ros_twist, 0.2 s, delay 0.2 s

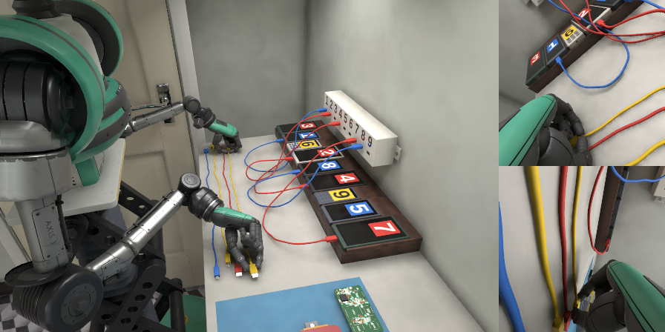R 305 -203 865, -1 -84 -54, 100 -1 1, 3, tips 14 34 124, 15 60 126, 7 45 63, -10 43 56, -22 41 51. L 362 323 845, 0 0 -100, -99 12 0, 0, tips 18 -37 106, 19 -53 107, 6 -44 73, -10 -40 65, -21 -39 59. Base. Camera 209 -687 1418, 18 83 -52, 97 -25 -6

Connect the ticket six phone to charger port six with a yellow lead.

right_twist: {linear: {x: -0.001, y: 0.000, z: 0.029}, angular: {x: 0.00, y: 0.00, z: 0.04}}
right_gripper: {position: 0.000}
right_thumb: {thumb_x: 0.000, thumb_y: 0.000, thumb_z: 0.000}
right_index: {index_x: 0.000, index_y: 0.000, index_z: 0.000}
right_middle: {middle_x: 0.000, middle_y: 0.000, middle_z: 0.000}
right_ring: {ring_x: 0.000, ring_y: 0.000, ring_z: 0.000}
right_little: {little_x: 0.000, little_y: 0.000, little_z: 0.000}
left_twist: {linear: {x: 0.005, y: 0.000, z: 0.029}, angular: {x: 0.00, y: -0.02, z: -0.05}}
left_gripper: {position: 0.000}
left_thumb: {thumb_x: 0.000, thumb_y: -0.005, thumb_z: 0.001}
left_index: {index_x: -0.003, index_y: 0.008, index_z: -0.003}
left_middle: {middle_x: 0.000, middle_y: 0.000, middle_z: 0.000}
left_ring: {ring_x: 0.000, ring_y: -0.005, ring_z: -0.004}
left_little: {little_x: 0.000, little_y: 0.000, little_z: 0.000}
cmd_vel: {linear: {x: 0.000, y: 0.000}, angular: {z: 0.00}}
